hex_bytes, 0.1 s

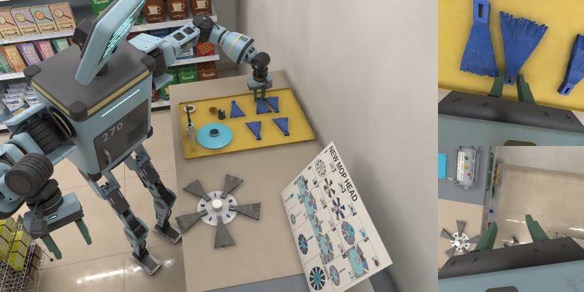R -384 717 370, 17 94 -30, -86 0 -51, 60. L 143 1053 1309, 0 100 -1, -99 0 -15, 26. Base. Camera 1073, -4 73 69, 100 5 0

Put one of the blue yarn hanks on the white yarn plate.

80080080080080080073B800800800800800800E3C800800800
